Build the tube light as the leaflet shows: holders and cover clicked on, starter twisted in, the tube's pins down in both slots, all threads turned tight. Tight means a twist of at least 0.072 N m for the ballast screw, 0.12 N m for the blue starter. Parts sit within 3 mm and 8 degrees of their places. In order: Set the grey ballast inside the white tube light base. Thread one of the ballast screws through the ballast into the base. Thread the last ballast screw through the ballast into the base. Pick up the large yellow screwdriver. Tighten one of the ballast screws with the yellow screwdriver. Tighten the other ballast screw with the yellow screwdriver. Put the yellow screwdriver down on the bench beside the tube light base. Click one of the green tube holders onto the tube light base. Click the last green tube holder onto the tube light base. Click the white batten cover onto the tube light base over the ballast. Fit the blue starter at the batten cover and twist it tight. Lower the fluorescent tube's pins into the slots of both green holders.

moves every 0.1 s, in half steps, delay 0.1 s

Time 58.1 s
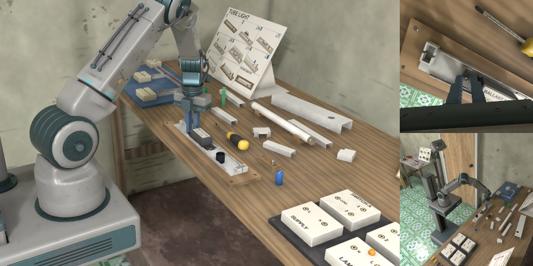C526 R496660585501600500589499455015e482545520

R500500500500500500493
hold
hold
hold
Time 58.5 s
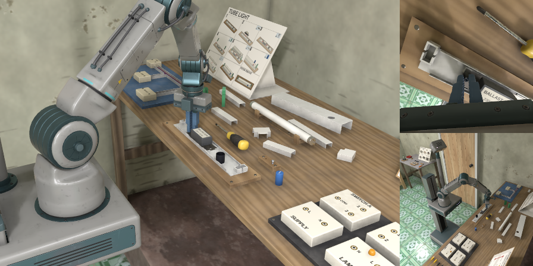C526 R496660585501600500590499456008e483545519

R500500500500508500500
R500500500500544500500
R500500500500584500500
R500500500500604500500
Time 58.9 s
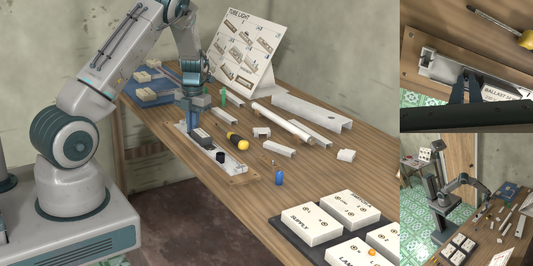C526 R496660585500600500578500437008e482545520

R500500500500606500500e462488522
R500500500500606500500
R500500500498606500500
R500500500498608500500
